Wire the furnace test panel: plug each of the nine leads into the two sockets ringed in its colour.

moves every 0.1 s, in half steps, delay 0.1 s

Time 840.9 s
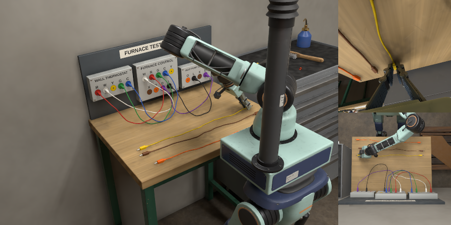C529 R582690602549582530449500586011e502584523

hold
hold
R498490499500498500500
R497460498500494500500e501472479
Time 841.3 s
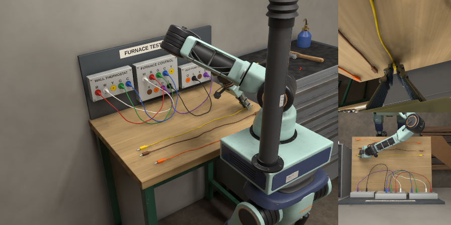C529 R581689602549582530448500585011e502583523

R492428493500484500500e512438465
R485414491500472500500e530404453
R476414493500466500500e543396447
R468420495498464499500e546406443
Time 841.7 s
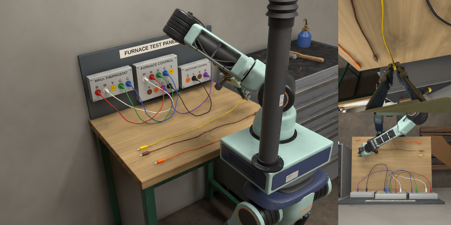C529 R578672601542582539433499574011e508564513

R454432498498462499500e544420442
R441448502500462500500e541436447
R433462507500462500500
R428472511500462500500
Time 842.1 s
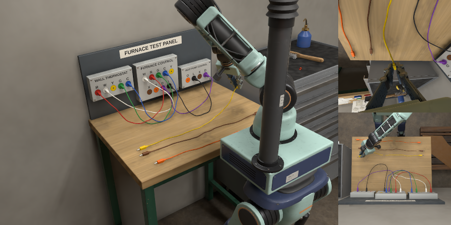C529 R566660601530582549414500552011e518549502

R427480512500462500500
R426486514500462500500
R425490516502462501500
R425494516502462501500
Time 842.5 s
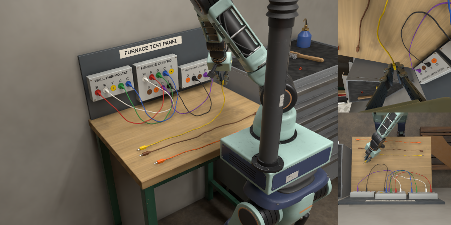C529 R550656604515582556403501525011e527541500

R427494517499462502500
R428494522499462502500
R428494527499462502500
R427496529499462502500
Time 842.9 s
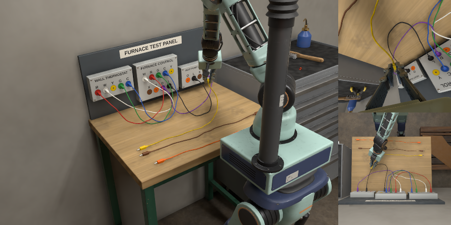C529 R534655609499582557400501497011e538537506

R426494535502462501500
R429494541502462501500
R428496546499462502500
R428496550499462502500
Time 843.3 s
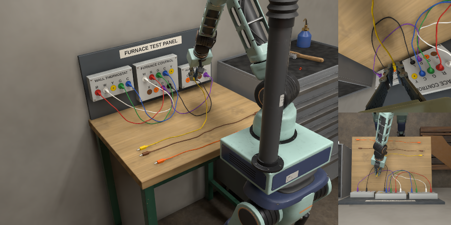C529 R518655618483582554405501468011e546538517

R432498555501466503500
R441500551501474503500
R461500535499484502500e496522535
R484502516500492500500e494512515
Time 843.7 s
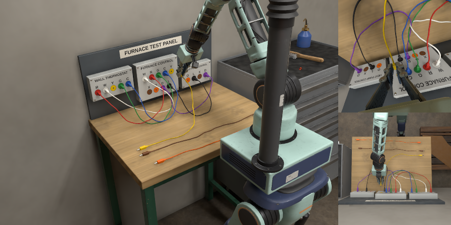C529 R505654628472582549413500450011e547543528

R496502502
hold
hold
hold
hold
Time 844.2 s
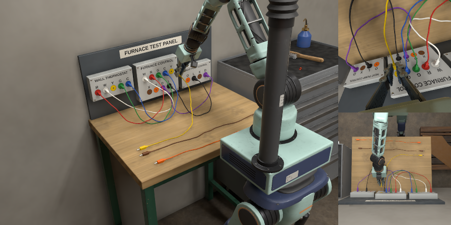C529 R505654629471582550414500449011e547543528

hold
R501502498
hold
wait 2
R494500510
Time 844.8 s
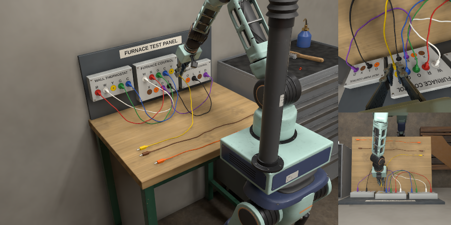C529 R505654629471582550414500449011e547543528

R486498520
R484500523
R487500522
R490500520
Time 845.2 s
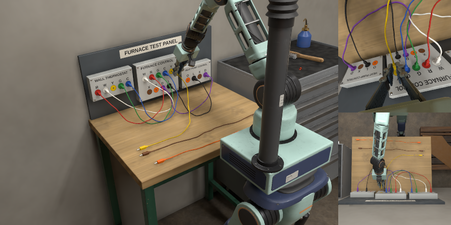C529 R502655633471582549414500449011e544546530

R491498515
R491500511
R493500508
R495500509
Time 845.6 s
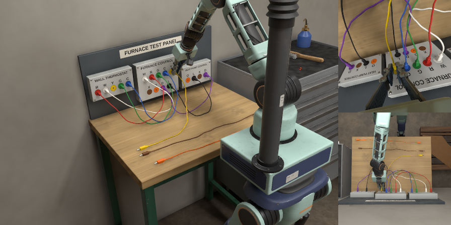C529 R501654636471582549414500449011e543548532

R497500505
hold
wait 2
R494500510
R490500517502500501500
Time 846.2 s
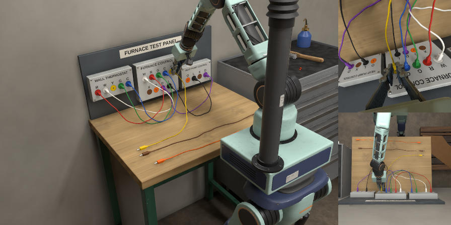C529 R500654636471582549414500449011e542548532

R487502522503500502500
R486500524505500503500
R487500522
hold
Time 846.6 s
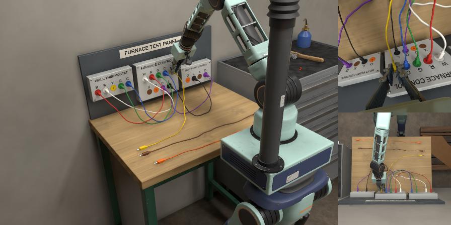C529 R499654638471582549414500449011e542549533

hold
R496500507502500501500
R501500498
R502500497
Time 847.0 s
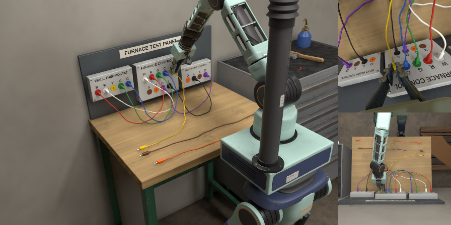C529 R499654638471582549414500449011e542549533

R502500497500500500500
hold
hold
R501500498498500499510
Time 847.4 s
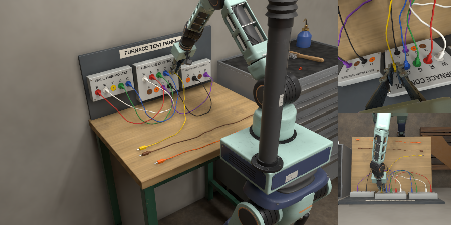C529 R499654638471582550414500449011e542549533

hold
hold
R501500498
R502496497
